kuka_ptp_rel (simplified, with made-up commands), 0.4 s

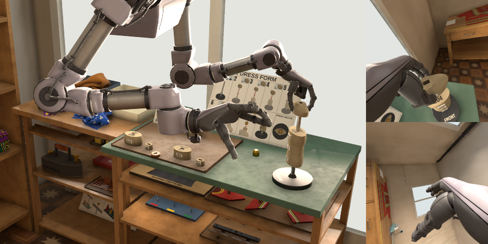R joints -40 14 138 97 17 -132, 381 -298 401, 80 -52 -32, 58 49 65, 96, tips 15 -12 123, 26 105 124, 5 106 125, -16 106 122, -40 102 103. L joints -1 0 114 -3 -74 27, 476 268 295, 8 -23 -97, -92 -38 1, 44, tips 15 -16 124, 23 -75 125, 5 -75 125, -12 -43 56, -28 -40 51. Torso joints 711. Base. Camera 526 -1415 896, -26 89 -38, 96 28 2

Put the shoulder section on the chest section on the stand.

L: PTP_REL {A1 -0.46, A2 -0.07, A3 -1.55, A4 -0.08, A5 2.01, A6 0.08}
L: GRIP(28.8)
